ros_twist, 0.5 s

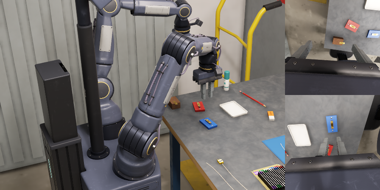R 455 1 135, 0 0 -100, -100 -4 0, 22. L 462 227 211, 0 0 -100, 0 -100 0, 110. Camera -431 -1460 1108, 33 80 -49, 91 -40 -4

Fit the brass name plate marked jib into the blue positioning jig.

finished: true
